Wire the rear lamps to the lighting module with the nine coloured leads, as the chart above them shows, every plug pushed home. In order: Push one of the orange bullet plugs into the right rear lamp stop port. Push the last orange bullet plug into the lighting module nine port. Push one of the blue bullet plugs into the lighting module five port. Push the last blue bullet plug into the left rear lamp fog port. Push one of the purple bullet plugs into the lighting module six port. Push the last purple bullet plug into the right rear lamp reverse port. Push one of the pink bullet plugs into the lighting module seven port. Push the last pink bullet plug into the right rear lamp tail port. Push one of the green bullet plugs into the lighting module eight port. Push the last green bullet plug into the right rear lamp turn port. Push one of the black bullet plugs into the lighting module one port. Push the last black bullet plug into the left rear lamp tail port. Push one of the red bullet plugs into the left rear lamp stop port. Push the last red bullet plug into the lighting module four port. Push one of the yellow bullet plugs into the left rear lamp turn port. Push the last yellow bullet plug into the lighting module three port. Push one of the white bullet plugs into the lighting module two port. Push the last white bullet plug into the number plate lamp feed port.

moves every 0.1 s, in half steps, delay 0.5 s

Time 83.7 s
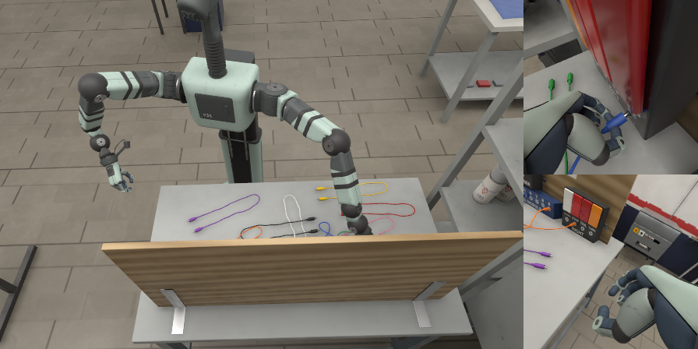C554 R363771437542591501502500400010t514524591i515555592m505537563r491534556e362671464 L590803361482584449402479499002t516470590i516449592m505462552r491463546e554708433

L496488483493496500500t502488494i502512493
L495490482490496500500t503487493i502513492
L492492479489496498500t503485492i503515491
L491494477490498500500t504483491i503517490
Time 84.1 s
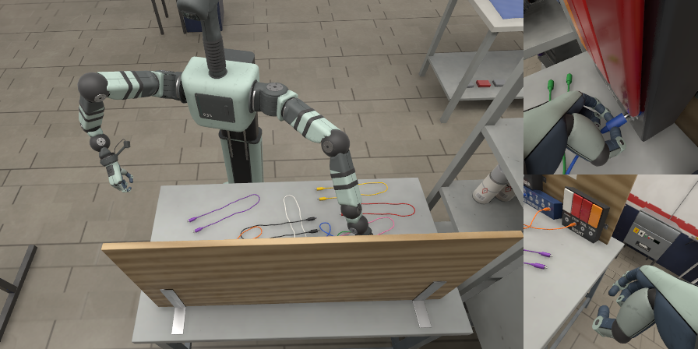C554 R363771437542591501502500400010t514524591i515555592m505537563r491534556e362671464 L590802360482584449402479499002t515470590i516449592m505462552r491463546e553709432

L490492475t505482489i503518488
L490492475
hold
L490492482496502501500
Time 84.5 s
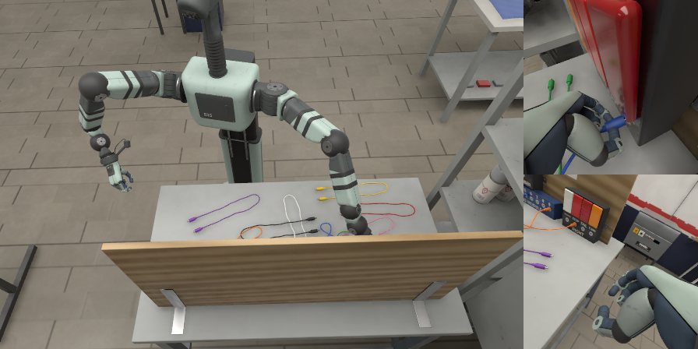C554 R364771437542591501502500400010t514524591i515555592m505537563r491534556e362671464 L590801359485582445402479496001t513470590i515450591m505462553r491464547e553709432

hold
L491492484
L494496492t505488494i503513493m500500502r500500502
L499498498t503499499i500503498m500500505r500502505
